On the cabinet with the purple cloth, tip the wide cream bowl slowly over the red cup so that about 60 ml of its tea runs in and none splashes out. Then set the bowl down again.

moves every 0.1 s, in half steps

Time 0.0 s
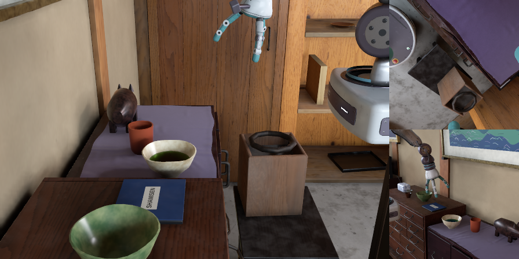C523 R533555500475596512471481594119t500431623i559534623m441534623e588467473

R500500502t500501500i499500500m501500500
R500502502t500512500i490494500m510494500
R498504500
R494510495500498502500t500511499i491495499m509495499
R489518491501498506500t500507499i491495499m509495499
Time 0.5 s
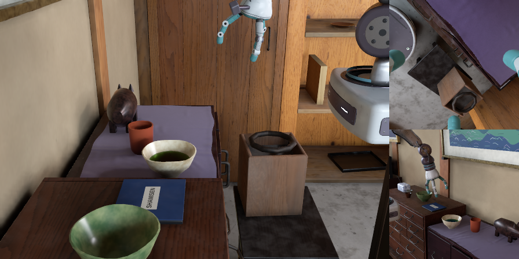C523 R532556499475596512470480594100t500443623i549528623m451528623e587468473

R481530486501496508500t500506500i490494500m510494500
R473542482501496510500t500505500i490494500m510494500
R468548477503494512500t500505500i489494500m511494500
R466552475503494514500t500506500i490494500m510494500
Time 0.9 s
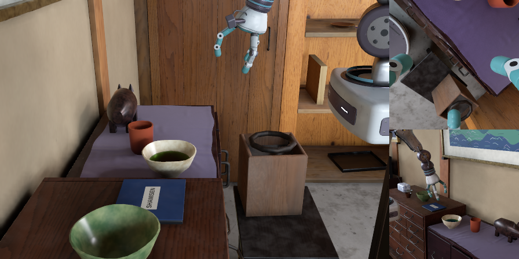C523 R527564496468594513469477592079t500450623i538522623m462522623e581469474

R466552475501494514500t500508500i490494500m510494500
R466554473501496514500t500509500i496498500m504498500
R464554473501496514500t500509500i496498500m504498500
R464554473501496516500t500510500
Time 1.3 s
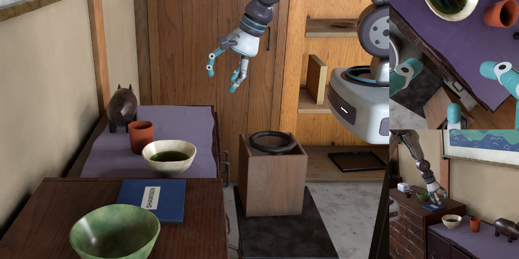C523 R520574491459590513469473591060t500460623i530518623m470518623e569473476

R466552473501494516500t500509498i486492496m514492496
R468552471499494514500t500504500i499499500m501499500
R470554471499496514500t500510498i488493497m512493497
R470554471499496516500t500499501i506503501m494503501
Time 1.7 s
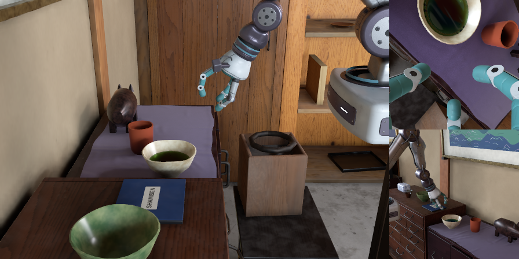C523 R513585486450586511468470590044t500469622i524514622m476514622e556481476

R472554472497496516500i505503501m495503501
R476552470497496516500
R480550472497496514500
R486548473497496514500
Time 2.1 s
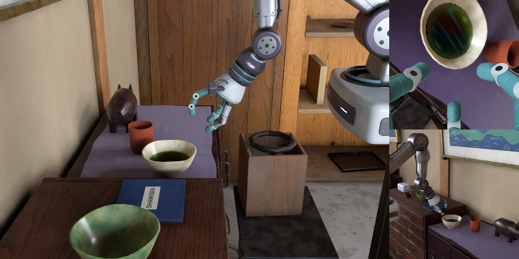C523 R508596480441580508469468590052t500467623i528516623m472516623e543493475

R492540479497498512500
R497530484497498508500
R501516490497498506500
R502508496
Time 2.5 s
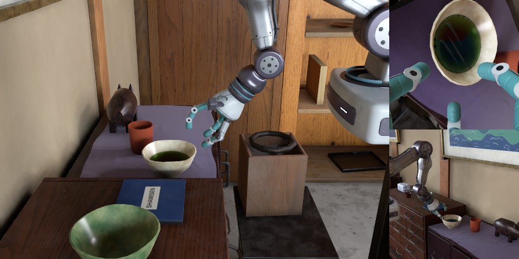C523 R506602476436577506470468590052t500467623i528516623m472516623e536502473

R502502500
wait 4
R502498502500500500500
hold
hold
R502500504t500501500i499499500m501499500
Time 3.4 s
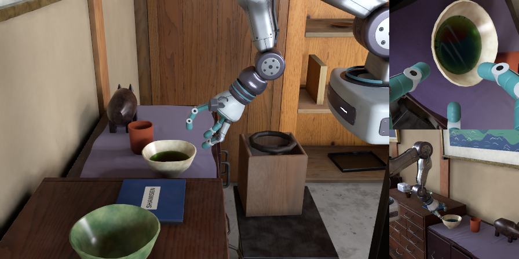C523 R506602476436577506470468590052t500467623i528516623m472516623e536502473

R502506504500502502500t500505500i496498500m504498500
R499514506499502506500
R497530508501502512500t500505500i496498500m504498500
R493544509503502516500t500505500i496498500m504498500
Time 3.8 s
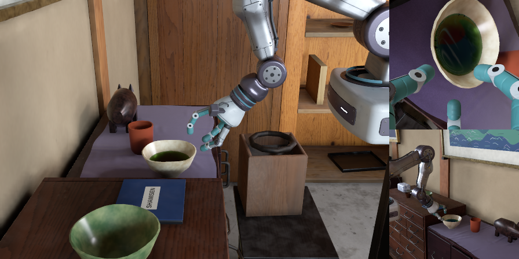C523 R506606477432573507473466590043t500472623i525514623m475514623e533507473

R491552507502500520500t500505500i496498500m504498500
R490550505502500522500t500505500i496498500m504498500
R490548503502500522500t500505500i496498500m504498500
R492542503502500520500t500505500i496498500m504498500
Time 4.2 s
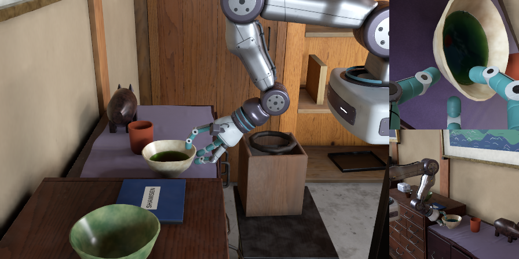C523 R503616478422562509479461589032t500478623i520512623m480512623e527526474

R494530501501500516500t500505500i496498500m504498500
R498516502501500510500t500505500i496498500m504498500
R500506502t500505500i496498500m504498500
Rt500505500i496498500m504498500
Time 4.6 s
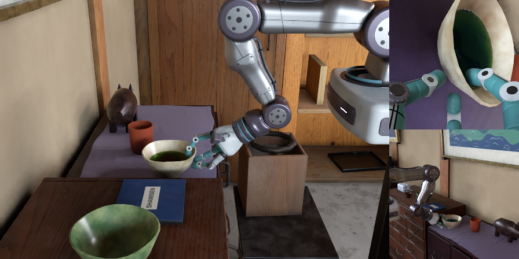C523 R502620478418557509481459589022t500484623i516509623m484509623e526535474

Rt500505500i496498500m504498500
Rt500505500i496498500m504498500
Rt500505500i499500500m504498500
Rt500505500m504498500
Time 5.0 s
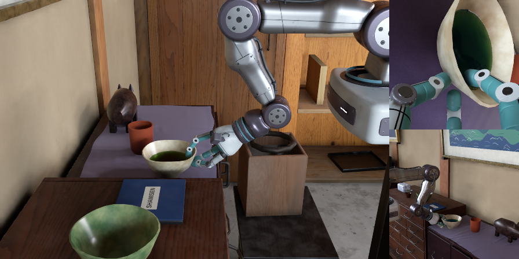C523 R502619478419557509481459589013t500490623i514508624m488507623e526535474

Rt500505500m504497500
Rt500505500m504497500
Rt500505500m505497500
Rm505497500
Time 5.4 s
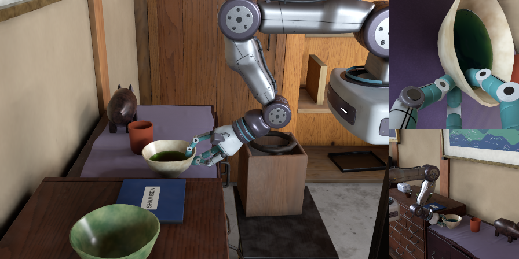C523 R502620478419557509481459589007t500495624i515509624m492504624e526535474

Rm505497500
Rt500503498i496498498m503498498
Rt500507496i491495496m508496495
Rt500510494i486492493m512493491
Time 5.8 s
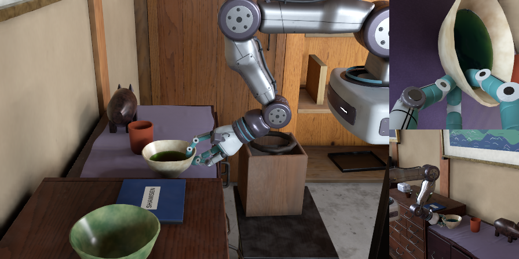C523 R502620478419557509481459589005t500496624i515508623m494503623e526535474

Rt500511493i485492492m513493490
Rt500508495i490494495m508495494
hold
hold
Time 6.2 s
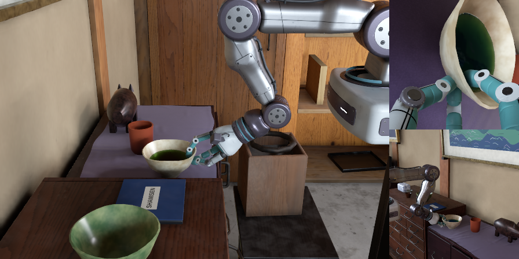C523 R502620478419558509481459589004t500496623i514508623m495503622e526535474

R502496502
R502490502
R502476502
R502460504
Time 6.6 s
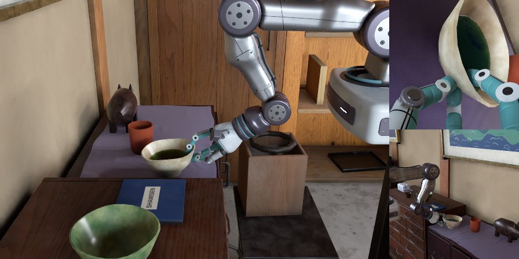C523 R502617478419558509481459589005t500496623i515509624m495503622e526533474

R499442510500502502500t500508496i489494494m509495495
R494430520500506502500t500509496i486492493m510494494
R489422535500510502500t500510495i485491492m511493493
R482422549500512500500i484491491m512493492
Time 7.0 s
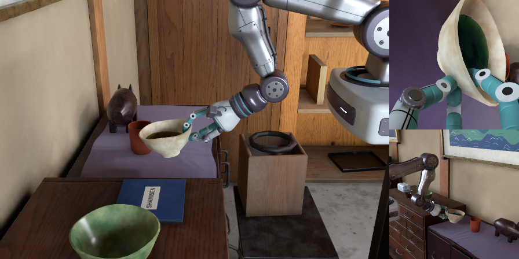C523 R500603482420558513485459590005t500496623i515509624m494503622e529518476

R477432562500516498500t500510494
R476448570498518496500
R476466572499518494500
R476480568499516492500
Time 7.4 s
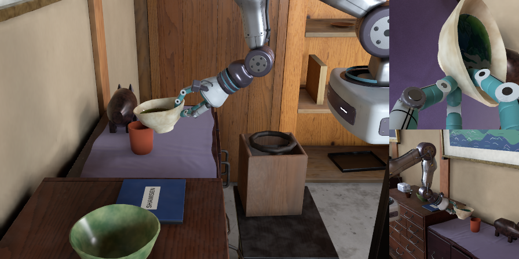C523 R495594496424562521493461592004t500497623i515509624m494503622e537503483

R481488559497512492500
R486492545497510492500
R491496529499506494500
R497496516498502496500
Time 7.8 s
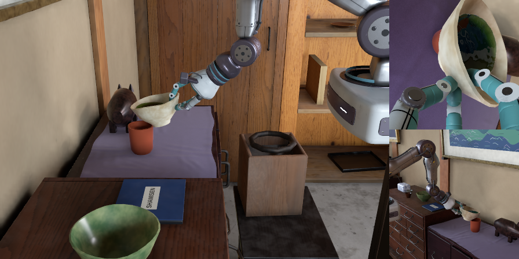C523 R492594504430567524496463593004t500497623i515509624m494503622e541500486

R501496508498502498500
hold
hold
R502498500502500502500
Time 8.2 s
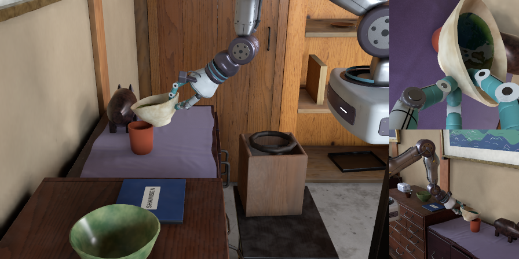C523 R492594504431568524496464593004t500497623i515509624m494503622e541499487

hold
hold
hold
hold
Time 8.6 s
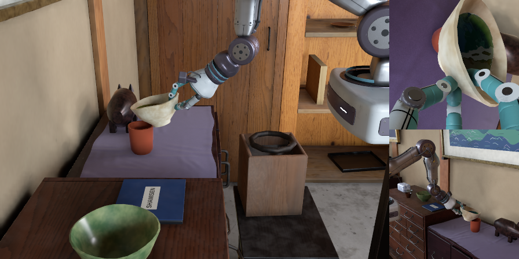C523 R492594504431568524496464593004t500497623i515509624m494503622e541499487

R504496500
hold
R504496500
hold
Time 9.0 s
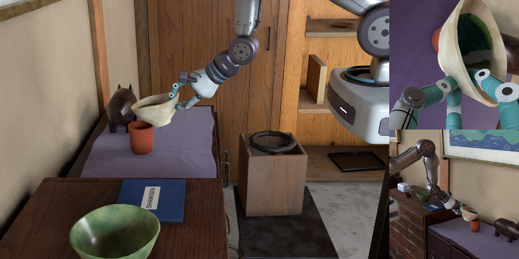C523 R492594504431568524496463593004t500497623i515509624m494503622e541499486

hold
hold
hold
hold
